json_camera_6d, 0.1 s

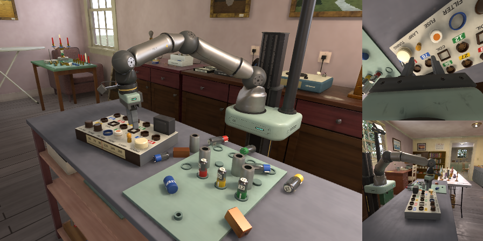R -177 11 872, 7 92 37, -48 -30 83, 43. Base. Camera 460, 2 -93 -37
{"arm": {"position": [-0.177, 0.011, 0.872], "rotation": [-0.876, 0.236, -0.420, -0.477, -0.298, 0.827], "gripper": 0.043}, "base": [0.000, 0.000, 0.000]}

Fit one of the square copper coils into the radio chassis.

{"arm": {"position": [-0.115, 0.020, 0.865], "rotation": [-0.941, 0.260, -0.219, -0.296, -0.308, 0.904], "gripper": 0.043}, "base": [0.000, 0.000, 0.000]}
